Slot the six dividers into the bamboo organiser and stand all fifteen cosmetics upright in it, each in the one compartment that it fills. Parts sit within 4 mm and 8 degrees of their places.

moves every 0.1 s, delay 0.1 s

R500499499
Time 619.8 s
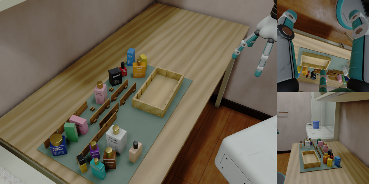C543 R607621422500600500410500457158t500410647i585472647m553573647r447573647l415472647e600479357

R496498496500501500500t500504500i496501500m498497500r502497500l504501500
R490497492500502500500t500507500i493502500m496494500r504494500l507502500
R482494486500504500500t500510500i491503500m494492500r506492500l509503500
R473491481500505500500t500510500i490503500m494491500r506491500l510503500
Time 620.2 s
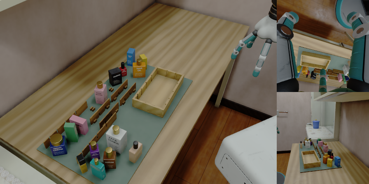C543 R605620420500600500409500459156t500414647i582473647m551570647r449570647l418473647e599479356

R464489475500507500500t500509500i490504500m494491500r506491500l510504500
R456488471500509500500t500507500i490504500m494491500r506491500l510504500
R451486468500510501500t500505500i490504500m493491500r507491500l510504500
R450486466500510501500t500505500i490503500m493491500r507491500l510503500
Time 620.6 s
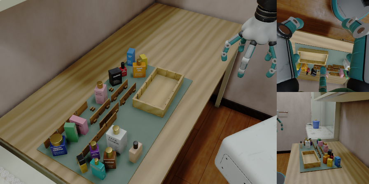C543 R590616411501600500405501468131t500426647i570478647m543559647r457559647l430477647e593474347

R450486466500510501500t500506500i489503500m493491500r507491500l511503500
R450486466500510501500t500507500i489503500m493491500r507491500l511503500
R450486466499510501500t500508500i489503500m493491500r507491500l511503500
R450486466499510501500t500509500i489504500m493491500r507491500l511504500
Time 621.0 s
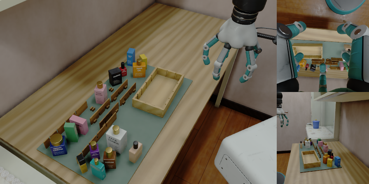C543 R565610395501600501401501485106t500434647i556482647m534547647r466547647l444482647e587469334

R449485467499510501500t500509500i489504500m493490500r507490500l511504500
R449485467499510501500t500509500i489504500m493490500r507490500l511504500
R450486467499510501500t500509500i489504500m493490500r507490500l511504500
R450486467499510501500t500510500i488504500m493490500r507490500l512504500
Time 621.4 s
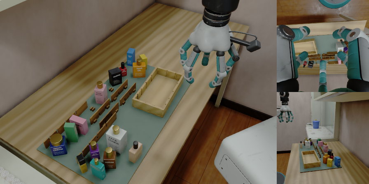C543 R543604381501600501400501500081t500445647i544486647m526536647r474536647l456486647e585468325

R450486467499510501500t500510500i488504500m493490500r507490500l512504500
R449486467499510501500t500511500i488504500m493490500r507490500l512504500
R449486467499510501500t500511499i488503499m493490499r507490499l512504499
R449485468500510501500t500512499i494502499m496495499r504495499l506502499
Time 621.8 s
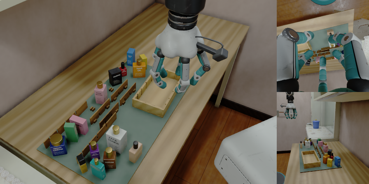C543 R521598367501600501401501515054t500457647i530490647m518525647r482525647l470490647e582467320

R450485467500510501500t500512500i494502500m496495500r504495500l506502500
R450485467499510501500t500512500m498497500
R449486467499510501500i499500500m500499500r500499500l501500500
R449486468499510501500t500508497i487504494m492489494r508489494l513504494
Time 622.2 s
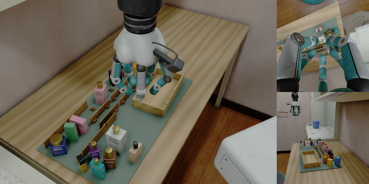C543 R500592352501600501404501529035t500471647i524492647m514520647r486520647l476493647e575468319

R450486468499509501500t500501500i499500500m500499500r500499500l501500500
R452486468499509501500t500501500i499500500m499500500r501500500l501500500
R457488471499509501500t500507497i492502496m495494496r505493496l508502496
R465490477500507501500t500500501i503499501m502503501r498503501l497499501
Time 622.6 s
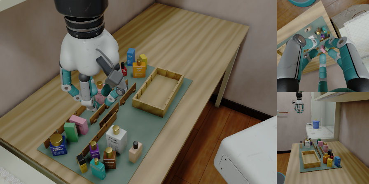C543 R478587339501600500409501542028t500475646i520493646m512517646r488517646l480493646e565471318

R474492483500505501500t500501500i499501500m500499500r500499500l501500500
R483494488499504501500t500497502i507498503m504506503r495506503l493498503
R491496493
R497498497r498503501
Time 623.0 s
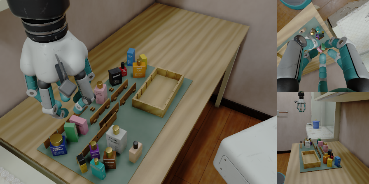C543 R468584332500600500413500549026t500477646i519494645m512516645r488516645l481494645e558474317

hold
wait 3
R502498500
R503498500
R503498500
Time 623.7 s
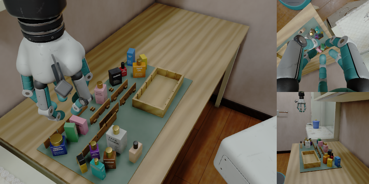C543 R467584332500600500413500549031t500476646i522493646m513519646r486519646l478493646e557474316

hold
hold
hold
R502500500
R502504500e498505500
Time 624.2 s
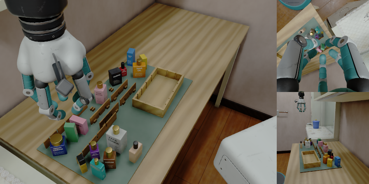C543 R467583332500600500413500549031t500476646i522493646m513519646r486519646l478493646e557474316

R502508500e498510500
R501512500e499515500
R501516500e499519500
R501520500e498522500
